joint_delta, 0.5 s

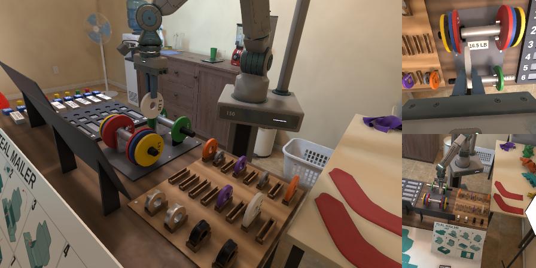R joints 17 25 -34 110 18 51 -34, 389 -320 232, -1 1 -100, -45 -89 -1, 10. Torso joints 560. Base. Camera 1057 -20 471, -87 -16 -47, -22 97 7

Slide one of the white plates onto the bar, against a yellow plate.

R648589513314522602402490 B500500500
